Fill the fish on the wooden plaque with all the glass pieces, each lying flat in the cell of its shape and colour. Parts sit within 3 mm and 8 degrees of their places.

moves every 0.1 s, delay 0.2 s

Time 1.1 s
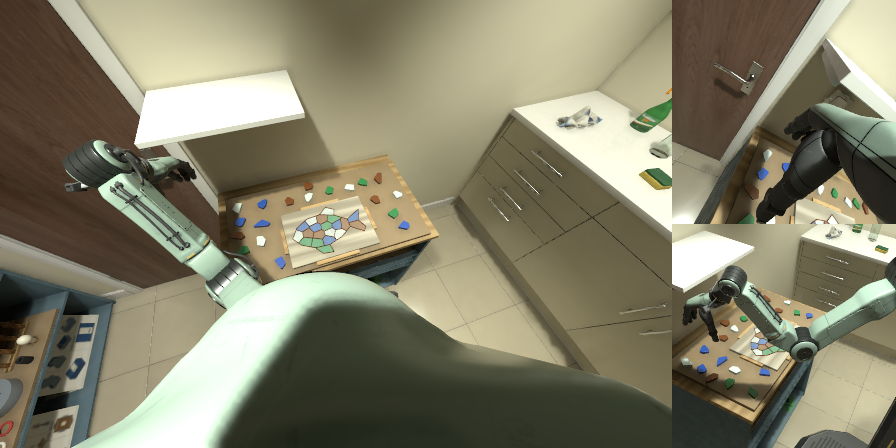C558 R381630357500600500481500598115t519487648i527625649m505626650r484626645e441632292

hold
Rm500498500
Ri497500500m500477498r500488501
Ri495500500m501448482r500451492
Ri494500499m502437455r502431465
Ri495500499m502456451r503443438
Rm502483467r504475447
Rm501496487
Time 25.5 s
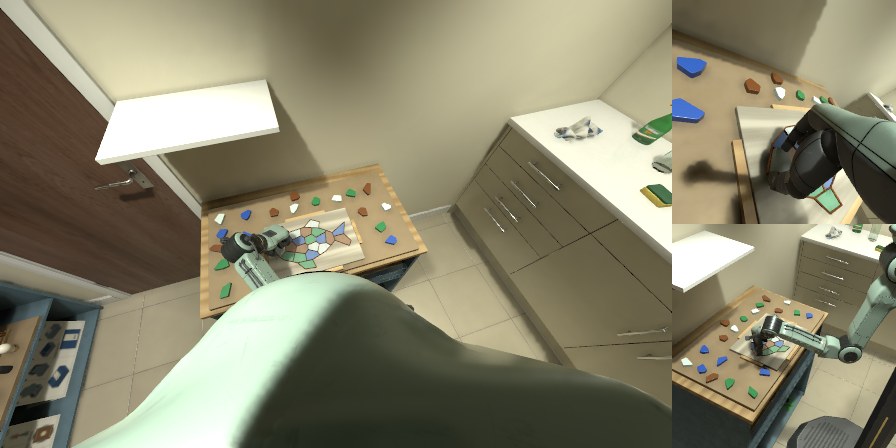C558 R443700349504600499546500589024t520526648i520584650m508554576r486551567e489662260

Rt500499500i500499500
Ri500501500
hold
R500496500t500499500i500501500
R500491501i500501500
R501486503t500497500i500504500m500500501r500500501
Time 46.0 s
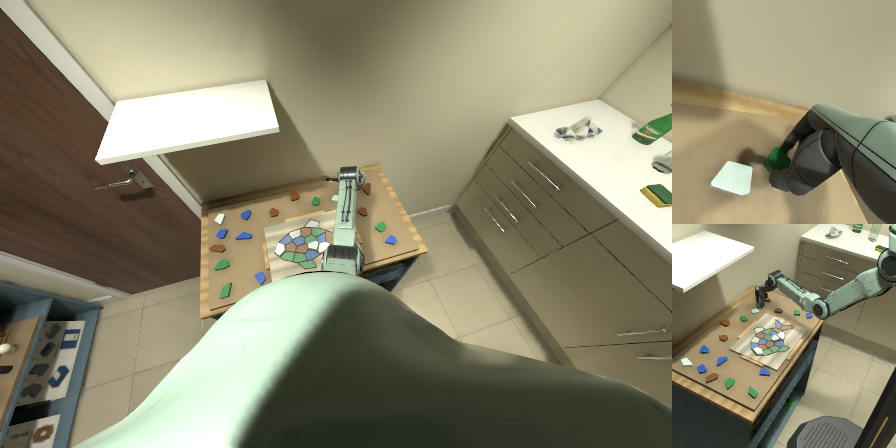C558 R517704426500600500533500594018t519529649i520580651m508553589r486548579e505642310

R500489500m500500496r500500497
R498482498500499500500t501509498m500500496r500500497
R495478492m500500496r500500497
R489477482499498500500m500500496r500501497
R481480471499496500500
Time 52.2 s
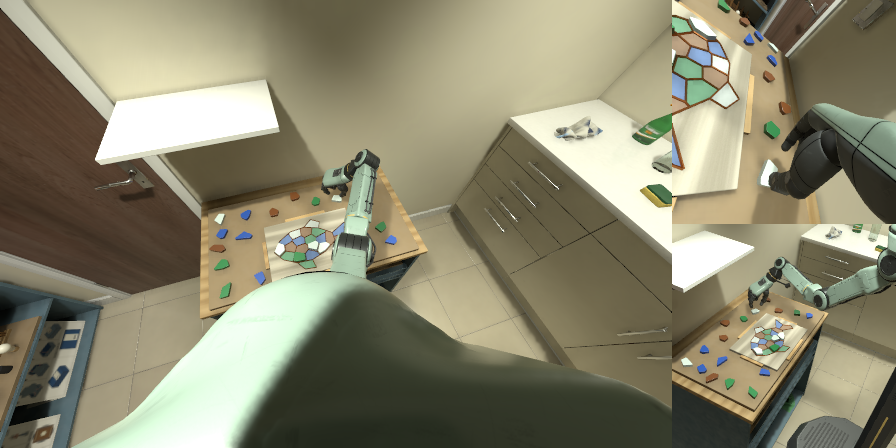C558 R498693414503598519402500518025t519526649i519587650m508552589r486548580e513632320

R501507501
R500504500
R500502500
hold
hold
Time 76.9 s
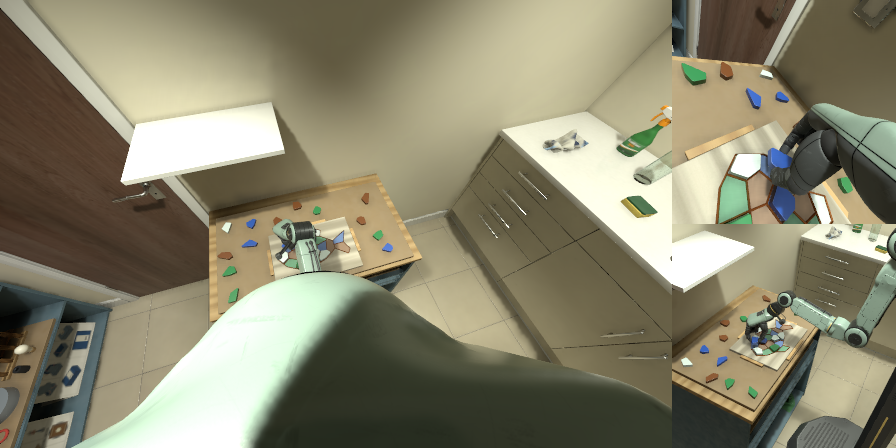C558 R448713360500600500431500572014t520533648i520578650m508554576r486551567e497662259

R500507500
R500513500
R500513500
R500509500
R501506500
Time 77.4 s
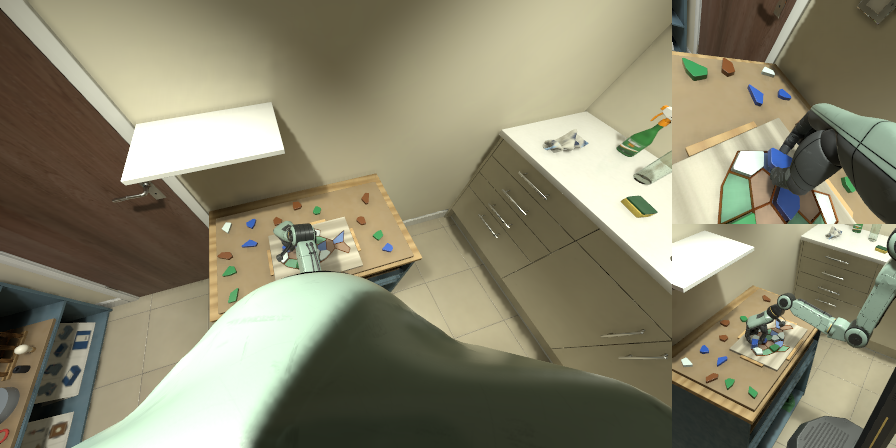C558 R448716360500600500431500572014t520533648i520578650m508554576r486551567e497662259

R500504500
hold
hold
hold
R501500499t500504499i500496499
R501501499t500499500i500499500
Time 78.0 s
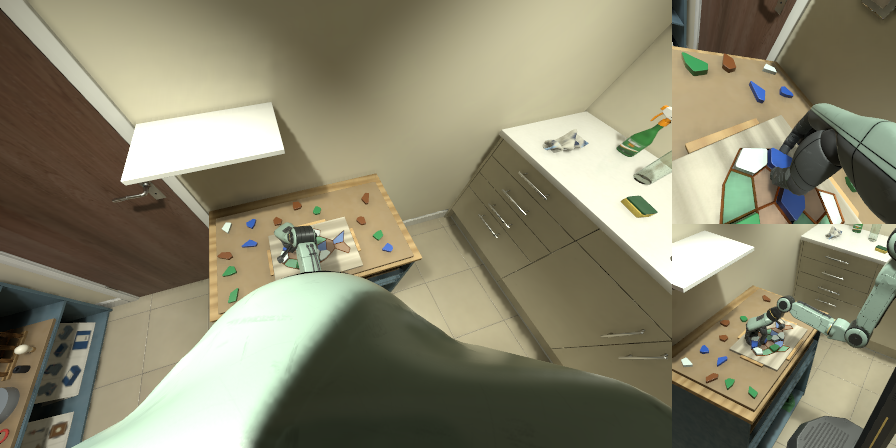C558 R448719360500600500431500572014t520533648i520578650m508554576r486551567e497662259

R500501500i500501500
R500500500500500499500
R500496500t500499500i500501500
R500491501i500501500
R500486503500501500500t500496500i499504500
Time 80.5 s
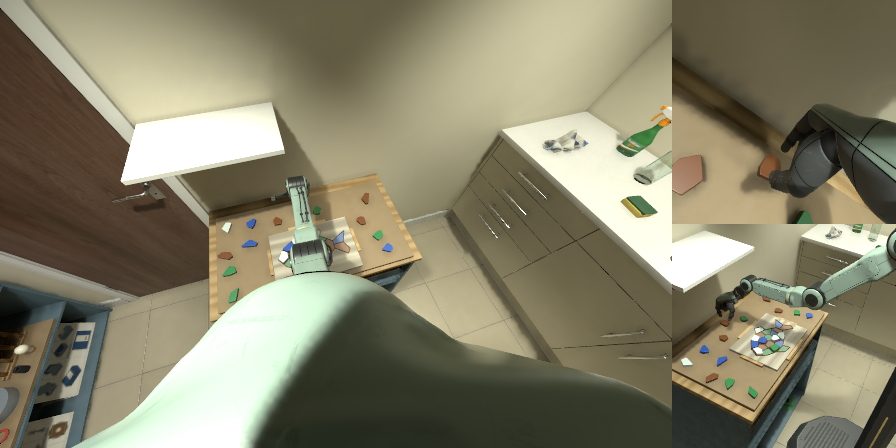C558 R449715420500600500472500596021t519528648i520584650m508552589r487549580e484639311

R500504499t500496500i500503499
R500510499t500493500i500506499
R500513500500499500500t500493500i500507500
R500512500
R500509500
R500507500
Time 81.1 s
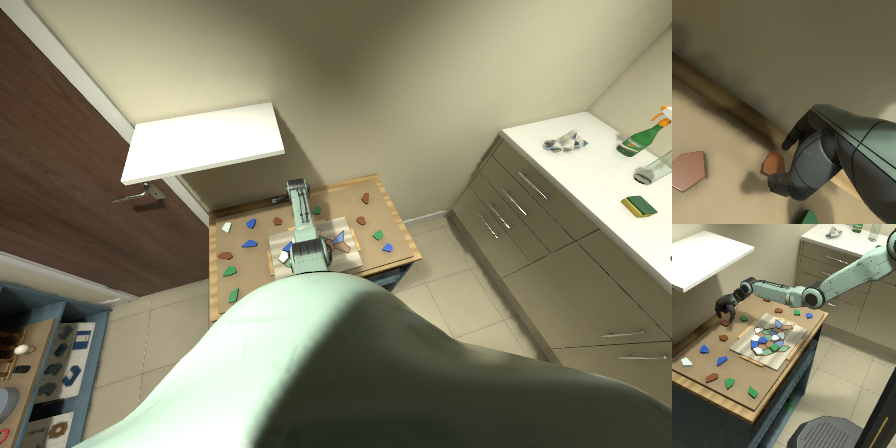C558 R449719420500600500471500596031t519522648i520591650m508552589r487549580e483638312

R500505500
R500504500
hold
hold
Rt500501500i500499500
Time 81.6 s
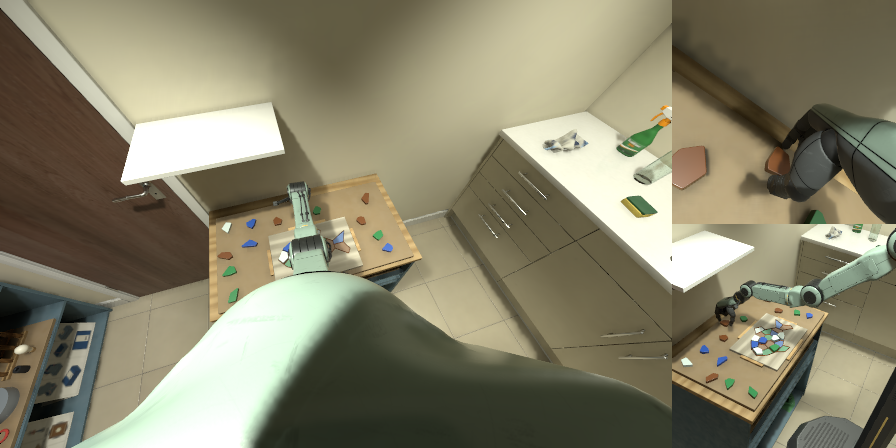C558 R449723420500600500471500596032t519521648i520592650m508552589r487549580e483637314

R501501499500499500500t500505500i500496500
Ri500495500
R500501500t500504500i500495500
Rt500503500i500495500
Rt500503500i500495500
Rt500503500i500497500
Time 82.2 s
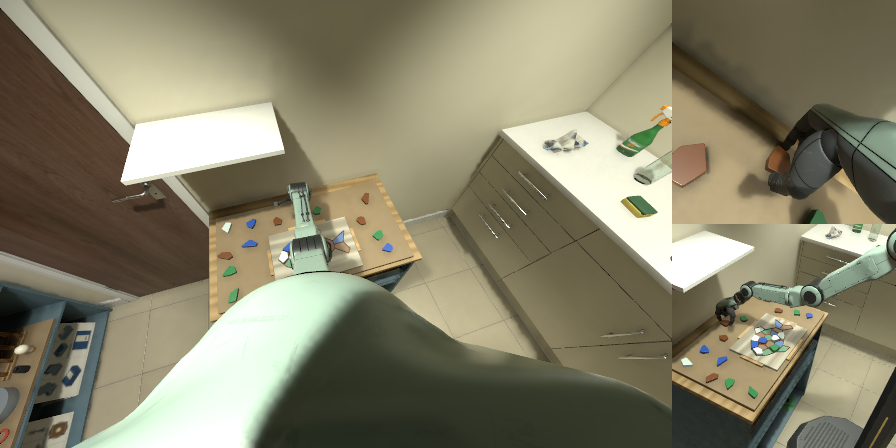C558 R449723420500600500470500595025t519526648i520587650m508552589r487549580e483637314

Rt500502500i500496499
R500499500t501506499i501492498m500500497r500500497
R500495500t501507499m500500496
R500490499t501508499i501492499m500500496r500500496
R501483498500502499500m500500496r500500497
R502478495500505499500m500500496r500500497
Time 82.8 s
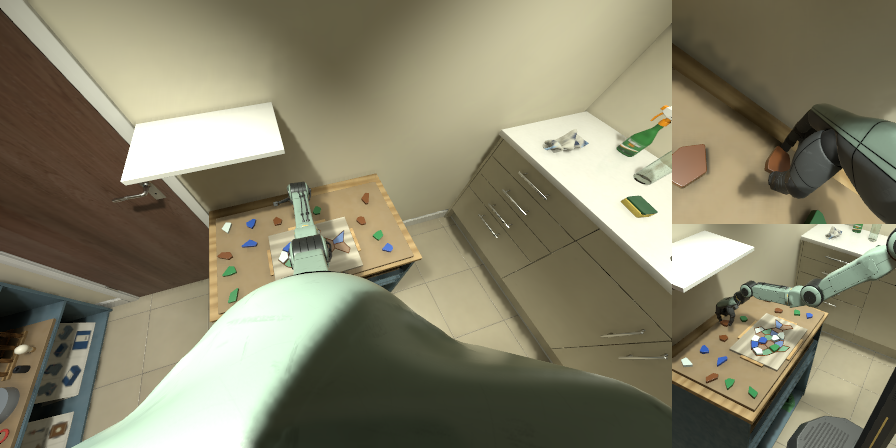C558 R449722420500600500470500595022t520526649i520584650m508552587r487549577e483637313

R504477489498512500500m500500496r500500497
R507481481497519500500
R509487476497525500500m500500496r500501497
R510494473496528500500
R512498471495530500500m500501497r500501497
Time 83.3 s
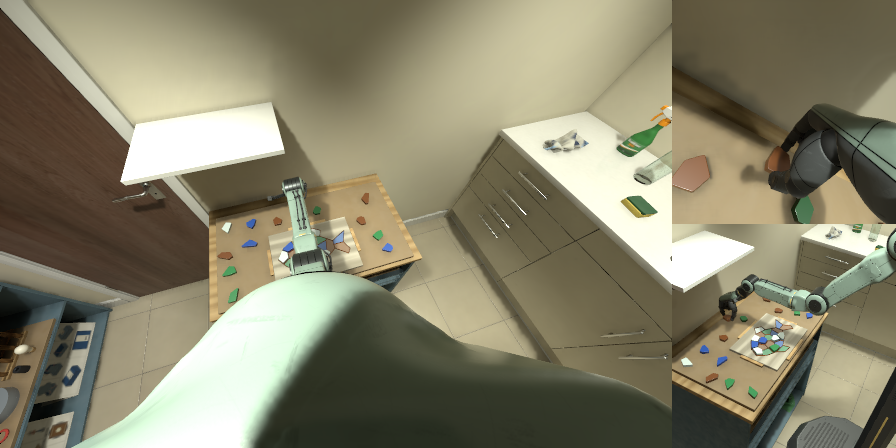C558 R452711413500600498492502600022t520527649i520584650m508552580r487549572e484646301

R513499468495534500500
R514500466495536501500t500508498m500501498r500501498
R515501462495538502500
R517501459495541503500
R517501458495543504500
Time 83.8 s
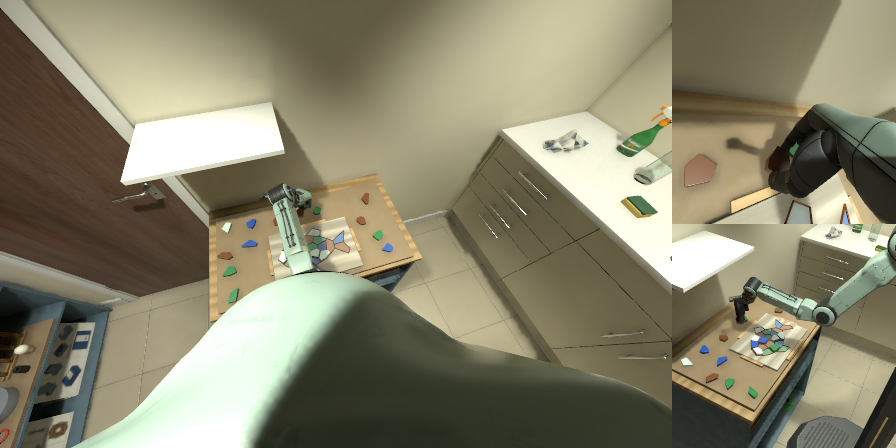C558 R458710398495600492545509589023t520527649i520584650m508554576r487550569e483651293

R517501458495543504500
R515502462496538504500
R512503469497531503500
R508503479497521502500
R504503489498510501500
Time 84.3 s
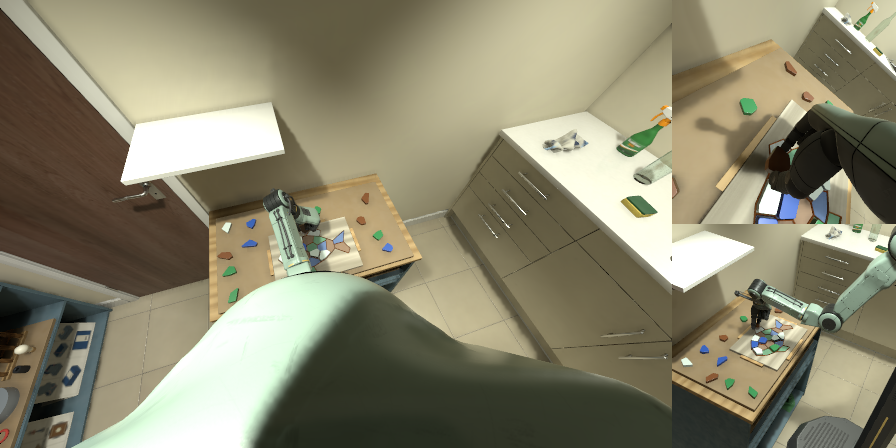C558 R467710376480598495593520532023t519527648i520584650m508554576r487551568e484654286

R502503496499504500500
R501503500499501500500
hold
R500500500
hold
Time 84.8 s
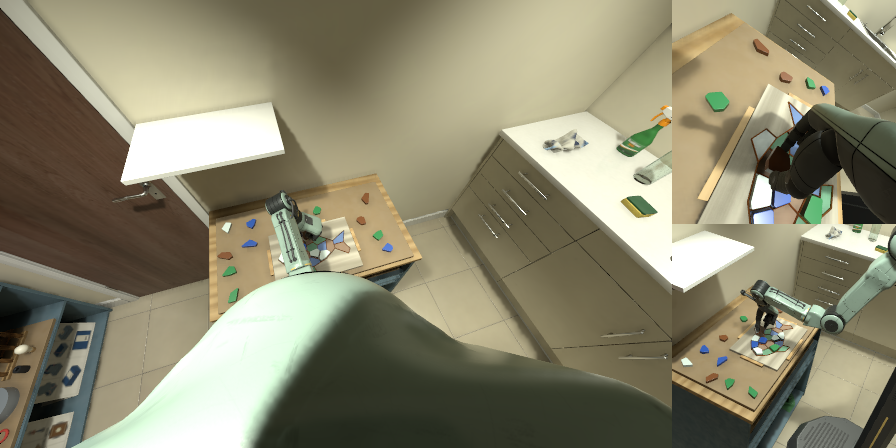C558 R469711370478597498597522512023t519527648i520584650m508554576r487551568e485655284

hold
R500507500500501500500
R501513500
R501513500500501500500
R501510499501501500500
R500506499
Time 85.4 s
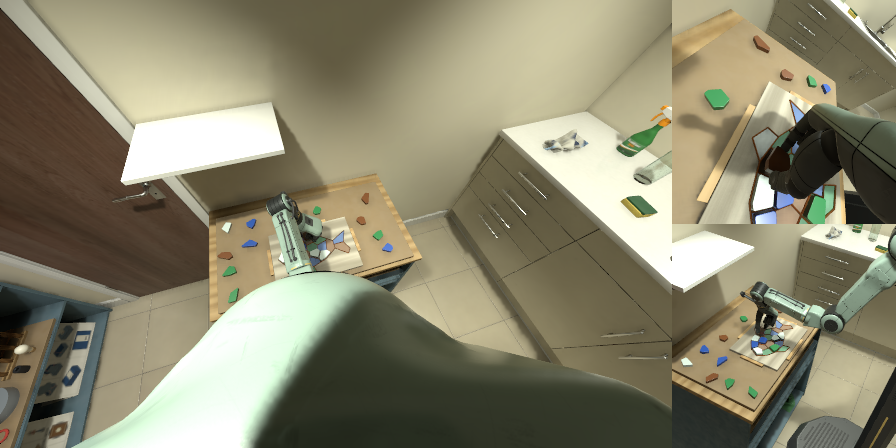C558 R469715370478597498597522511023t519527648i520584650m508554576r487551568e485655284

R500504500
hold
hold
hold
hold
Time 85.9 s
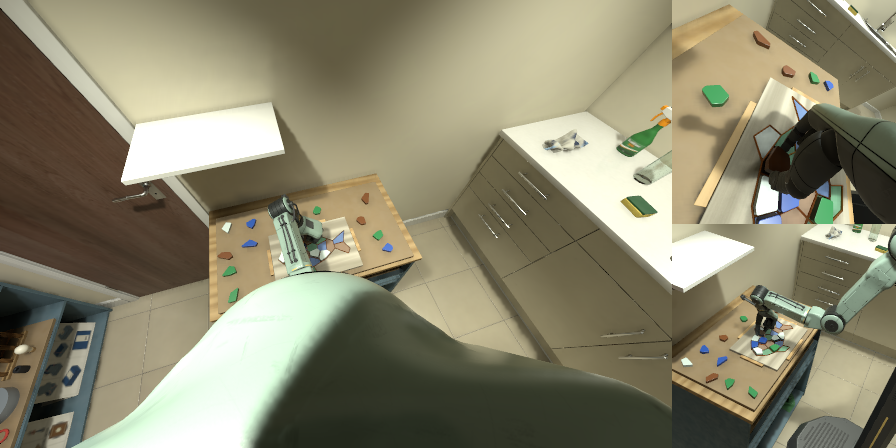C558 R469718370478597499597522510023t519527648i520584650m508554576r487551568e485655284

R500500499t500504499i500496499
R500501499500501501500t501500500i500499500
R500501500t500499500i500501500
R500500500500500500500
R500496500t500499500i500501500
R500492500i500501500
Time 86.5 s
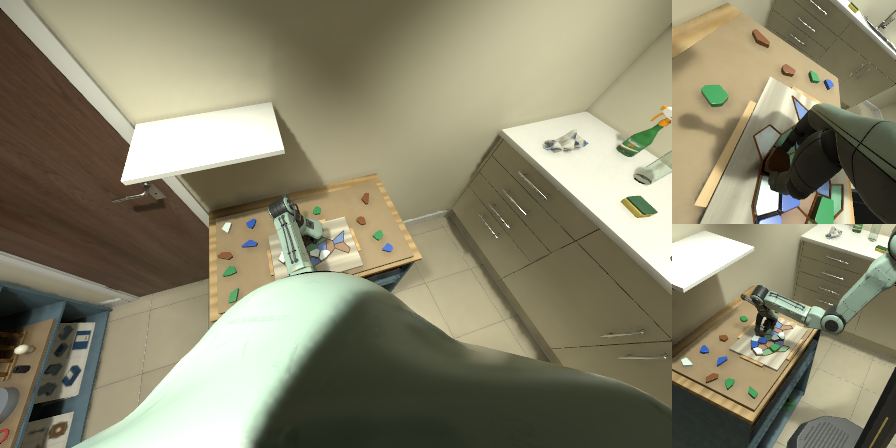C558 R469718370477597499597523509025t520526648i520585650m508554576r487551568e485655284

R503488501500501500500t500496500i500505500m500499505r500499504
R508485501500502499500t500497500m500499507r500498507
R519485501500506498500t500499500m500500507r500498508
R531489502499511497500m500500507r500499506
R544493504499514497500m500500507r500500504
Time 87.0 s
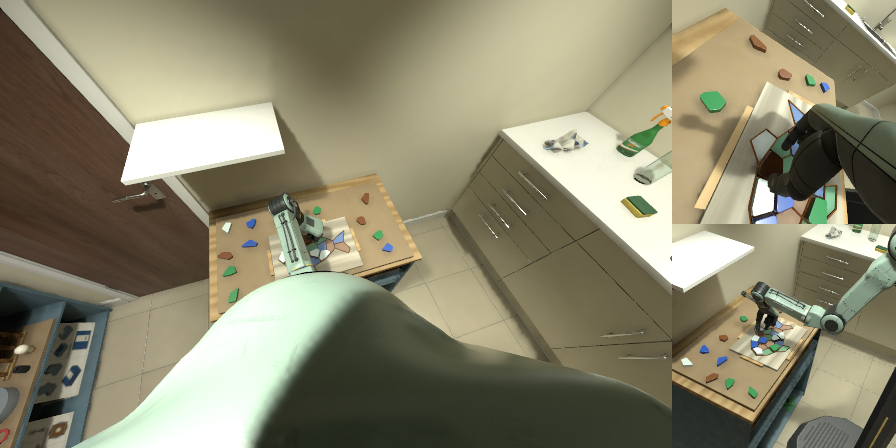C558 R471713371478597499597522508029t519523648i520589650m508553580r487550572e486655284

R551498505499516496500r500500503
R555500504499518495500
R556500504499519495500
R555500505499518495500
R555500505498518495500
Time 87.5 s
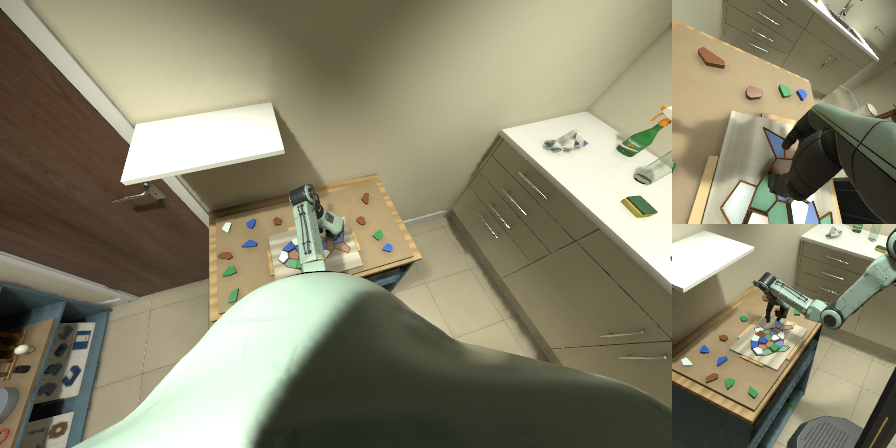C558 R495710373484599503597516481029t519523648i520590650m508553589r487548579e491654289

R555500505497518495500
R555500506497518495500
R555501506498518495500
R553502505498517495500
R544505504497515496500
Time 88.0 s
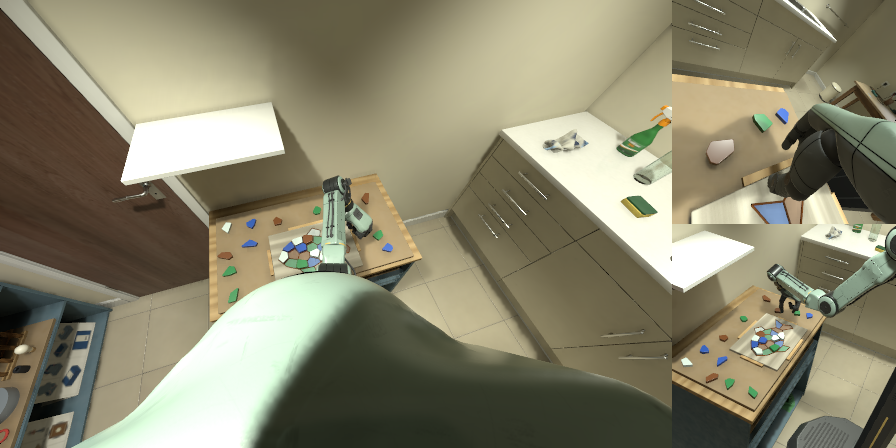C558 R526710377493600503585507449029t519523648i520590650m508553589r487548580e500648301

R534506503498512497500
R520507502499507498500
R509508501
R503506501
R500504500
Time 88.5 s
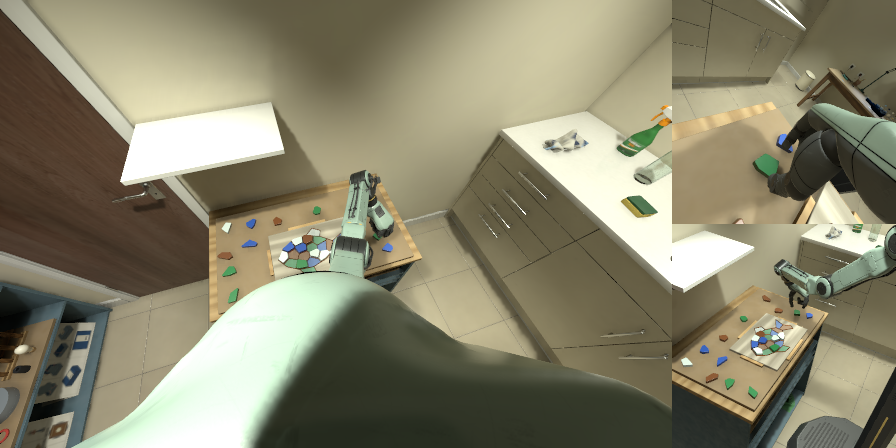C558 R548713379500600500570500429029t519523648i520590650m508553589r487548580e510637315

hold
hold
hold
R500508500t500501500i500497499
R500516500t500505500i500493499m500500499r500500498
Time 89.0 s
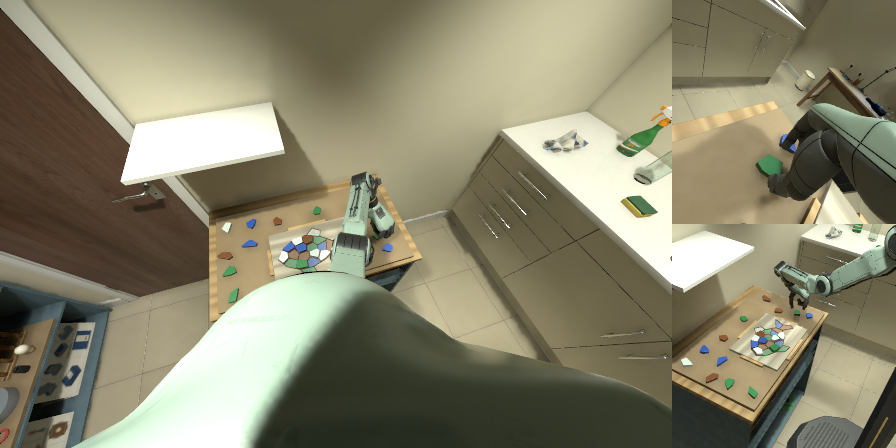C558 R549715379500600500570500429029t519523648i520590650m508553589r487548580e511636316

R500516501t500501500i500499500m500500501r500500501
R500512501t500504500i500497500m500500499r500500499
R500507500t500498500i500502500m500500501r500500501
R499505499
hold
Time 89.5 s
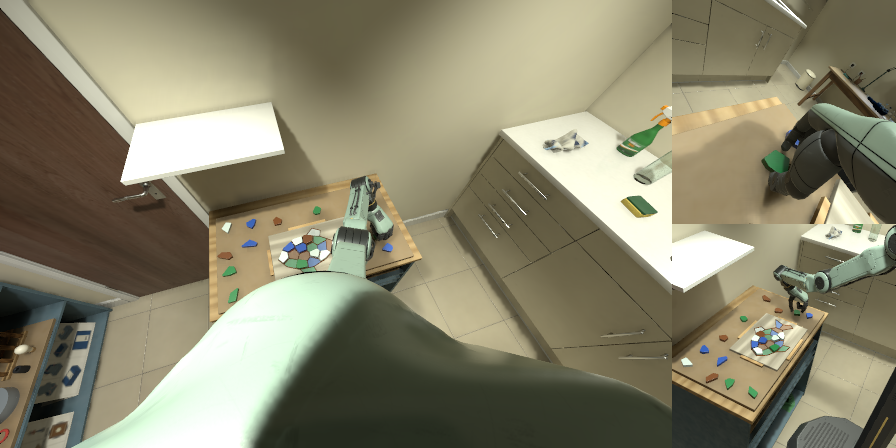C558 R549722379500600500570500429024t520527648i520586650m508553589r487548579e511633319

hold
hold
hold
R500501500t500503500i499498500
Rt500505500i500496500
hold
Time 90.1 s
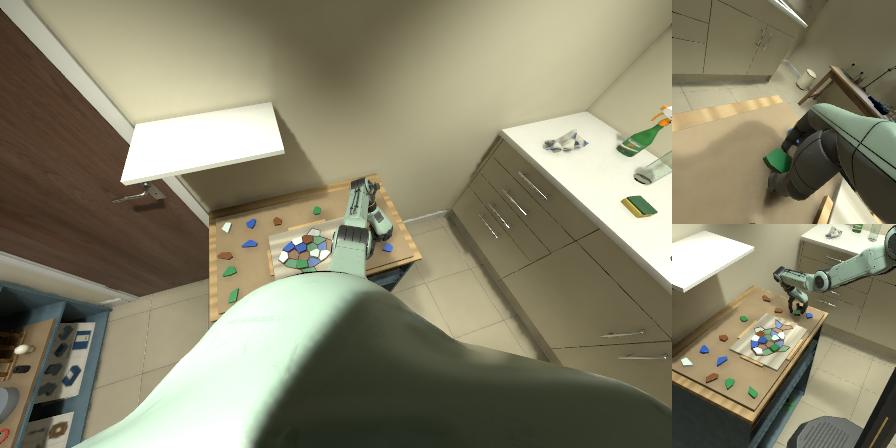C558 R548723379500600500570500429027t519524648i520588650m508553590r487548580e511633320

Rt500504500i500496500
R500500500t500503500i500496500
Rt500503500i500496500
Rt500503500i501496500
R500499500t500501500i500499500
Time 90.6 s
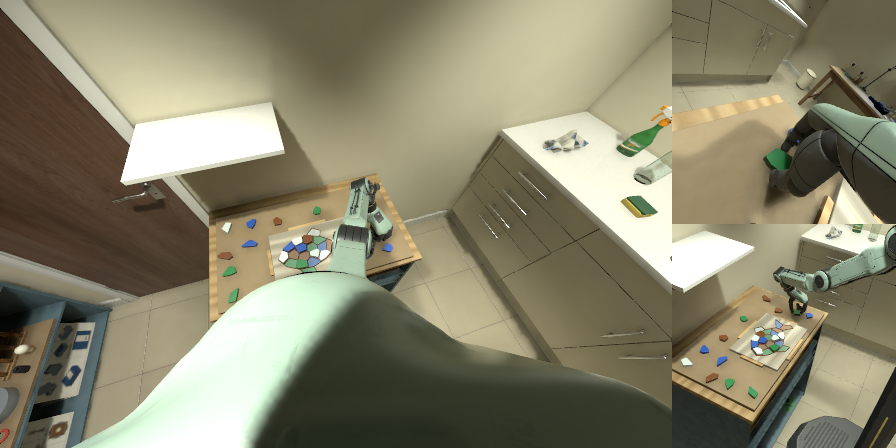C558 R548723379500600500570500429018t520530648i520583650m508552590r487548580e511633320

R500495500t500504499i500496499m500500498r500500498
R500490500t500506498i500493498m500499496r500500496
R499483500500499500500
R495479498500497500500t501507499i501493499m500500496r500500496
R489480496500493500500m500500496r500500497
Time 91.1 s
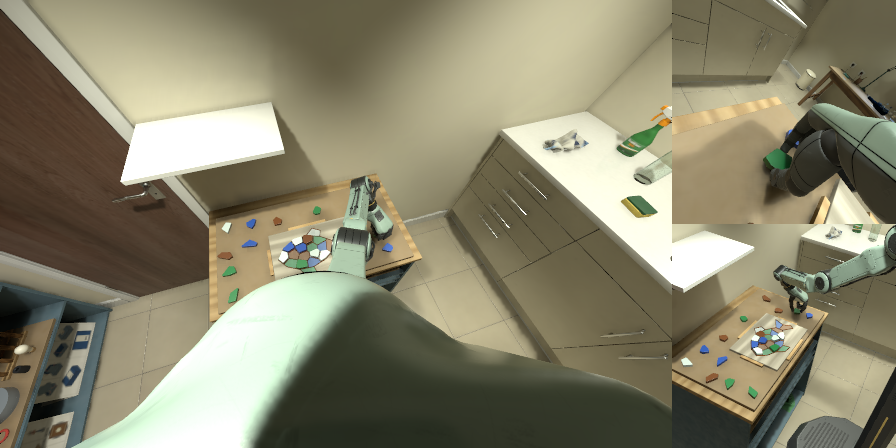C558 R548719379500600500571500429016t520531648i520581649m508552586r487549576e511635317

R483483493500489500500m500500496r500500497
R477487491500485500500m500500496r500501497
R469492489500480500500
R463496487499476500500m500500496r500501497
R458499484499472499500
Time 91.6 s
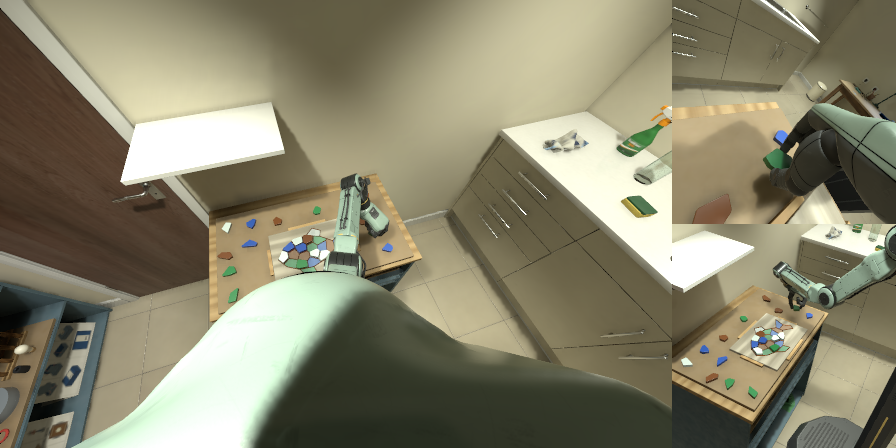C558 R540710376500600501583501444016t520532648i520581650m508552580r487549572e506645306

R453500482500469500500t500507499m500501497r500501497
R448501481500466500500
R447501481500465500500
R446501480500464501500
R446500480500464501500
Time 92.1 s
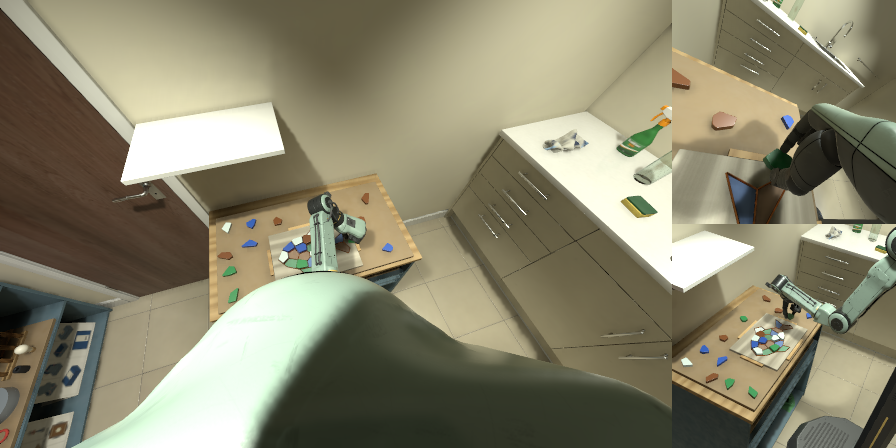C558 R512710365501600500600499505016t520532649i520581650m508553576r487551568e496659275

R446501480500464501500
R446501481500464501500
R445501481500464501500
R445501481500464501500
R446501481500465501500
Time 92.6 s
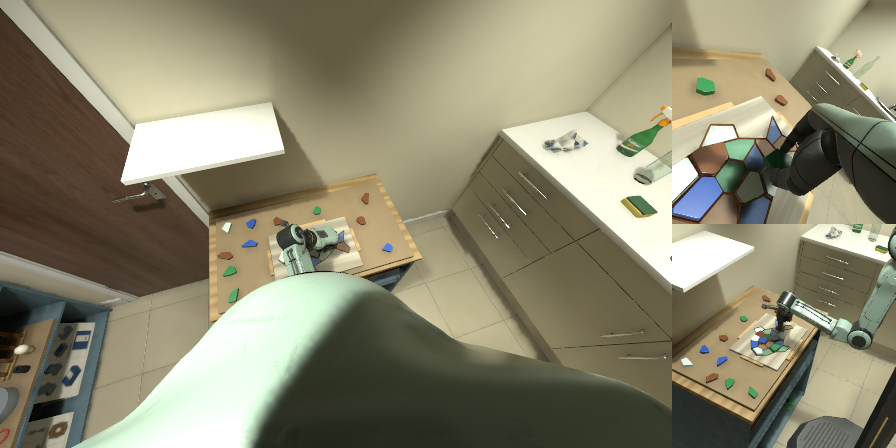C558 R486710355501600500579499562016t520532649i520581650m508553576r487551568e497663256

R447501481500465502500
R453503483499469502500
R461504486499474501500
R473505491500482501500
R485506496500491502500
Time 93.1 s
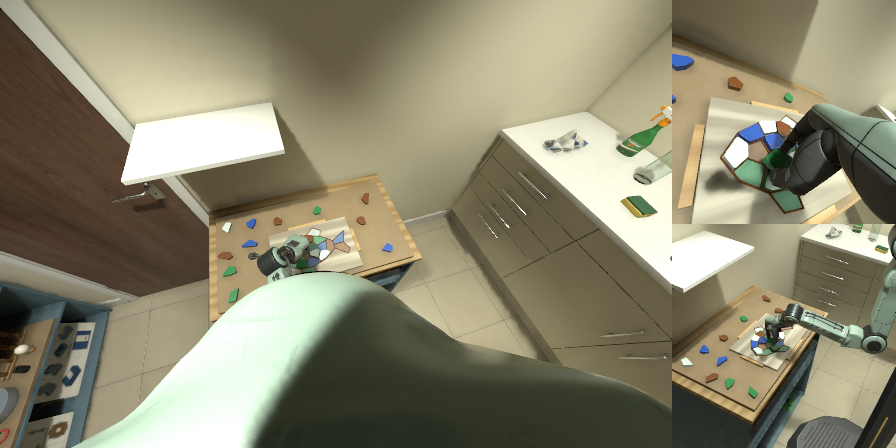C558 R457710344502600500523500597016t520532649i520581650m508553576r487551568e503663244

R494505499500497502500
R499504500500499501500
hold
R500501500
hold
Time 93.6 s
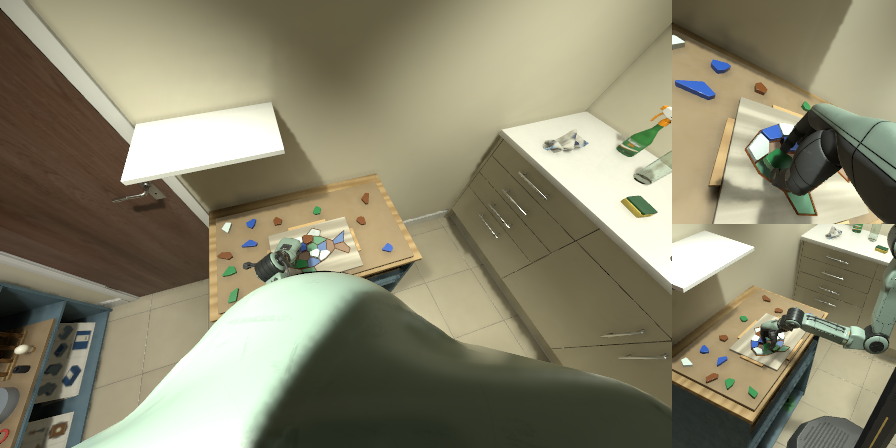C558 R453713342500600500515500599016t520532649i520581650m508553576r487551568e504663243

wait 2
R500500500
R500501500e500494500
Re500489499
Re500485499
Re500484499
Re500483500
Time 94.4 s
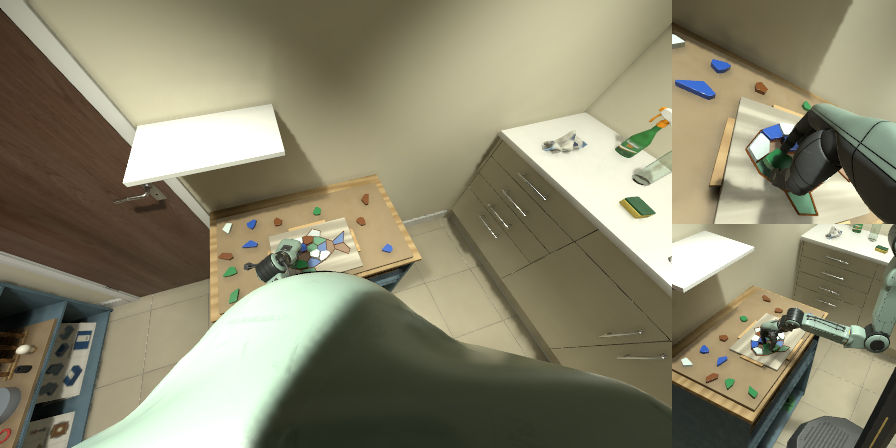C558 R453715342500600500515500599016t520532649i520581650m508553576r487551568e504663243

Re500483500
R500499500e500485500
Re500489500
hold
hold
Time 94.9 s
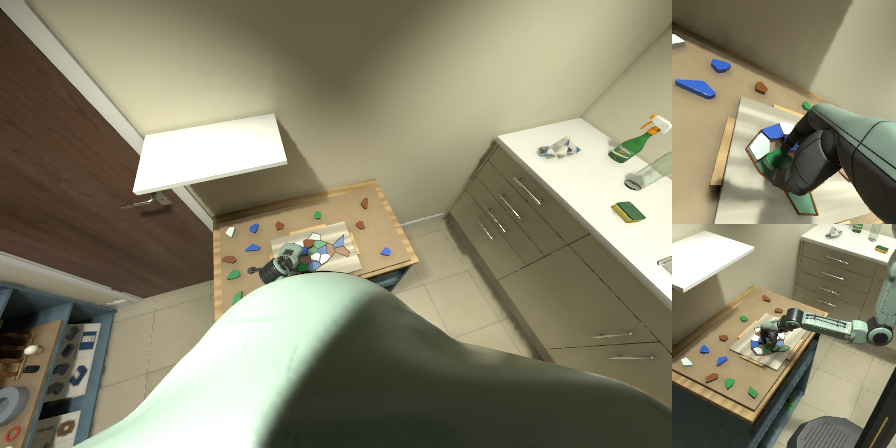C558 R453724342500600500515500599016t520532649i520581650m508553576r487551568e504663243

hold
hold
R501506499
R501512499499501500500
R501513499
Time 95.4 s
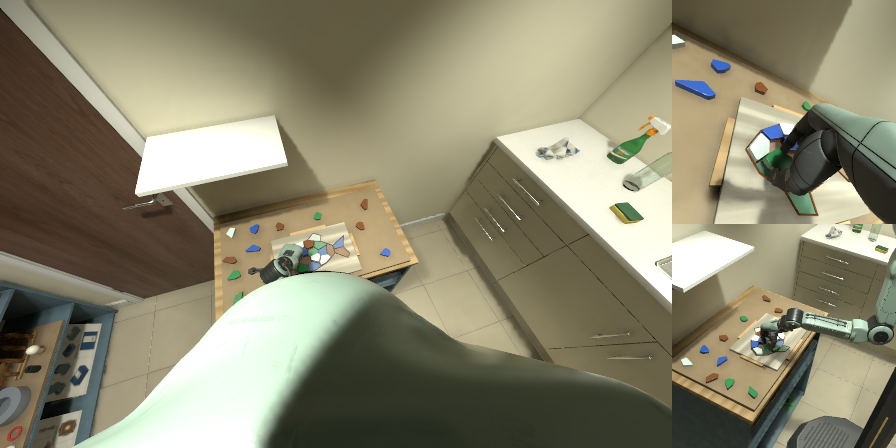C558 R453725342500600500515500599016t520532649i520581650m508553576r487551568e504663243

R501509500
R501506500500500501500
R500503500
hold
hold
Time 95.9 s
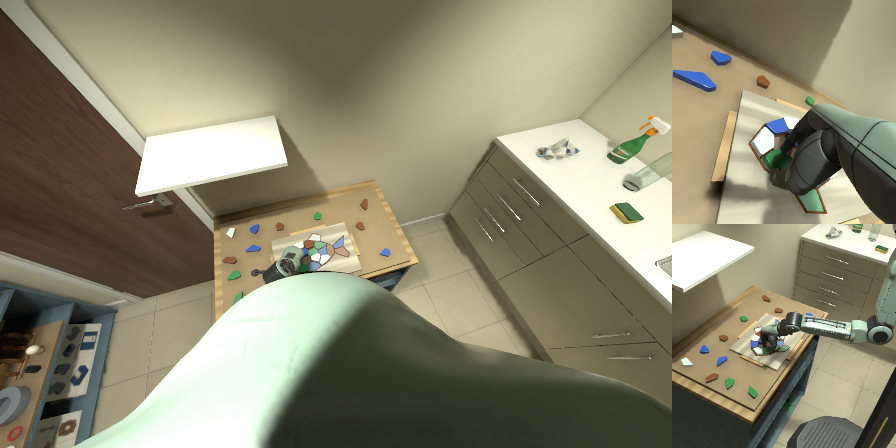C558 R453731342499600499516501599016t520532649i520581650m508553576r487551568e504663243

R500500500t502507498m500501499r500501500
hold
Rt501505499i501495499
R500501500t499502500i500498500m500499501
Rt499500500i500501500r500499500
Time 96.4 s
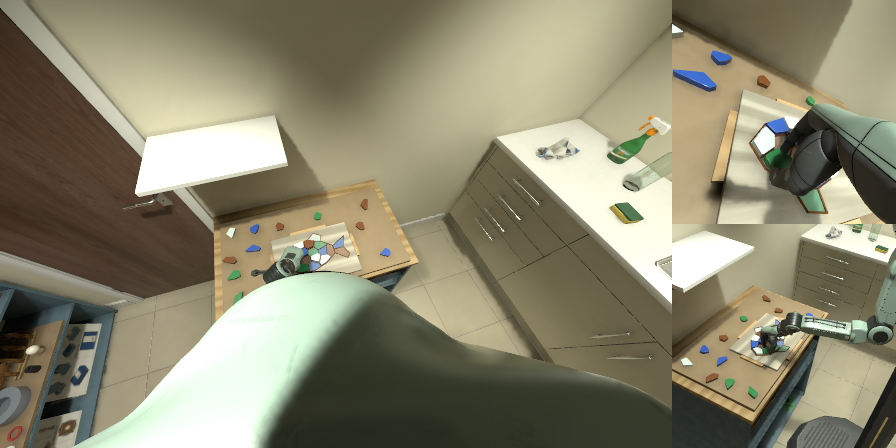C558 R453731342499600499516501599017t521532648i520581650m508554575r487551568e504663243

Rt499499500
Ri500501500
R500496500t500499500
R500491500t500497500i500503500
R497486500500500499500t500496500m500500501r500500501
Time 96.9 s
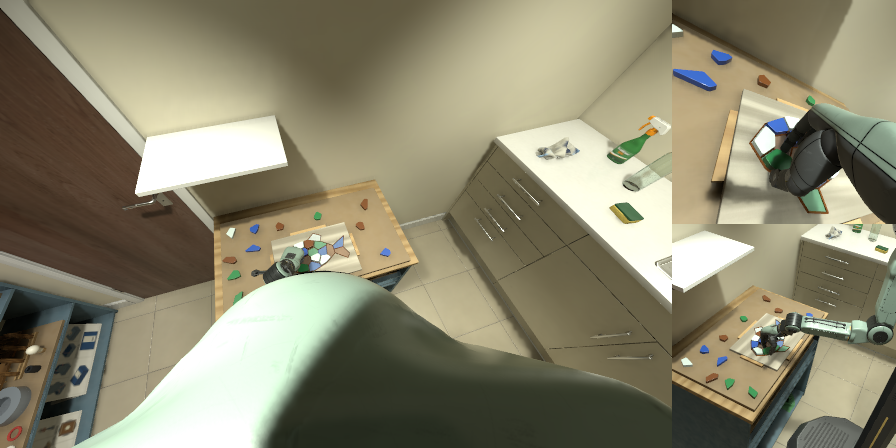C558 R453731342499600499516501599019t520530649i520583650m508553576r487551568e504663243

R492483499500499499500m500499507r500498506
R481484498500498498500m500500507r500499506
R468487496499497497500i499500500m500500507r500499507
R456492495499496496500m500500506r500499506
R449497494499495495500m500499504r500499505
